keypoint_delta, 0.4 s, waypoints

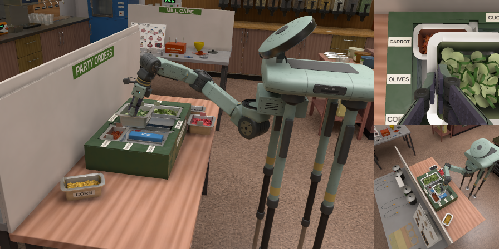R -221 580 1448, -34 94 7, 16 -1 99, 2. Base. Camera 829, 2 40 92, 100 -5 0

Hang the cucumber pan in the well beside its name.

R453519633502500508501500499 B500500500
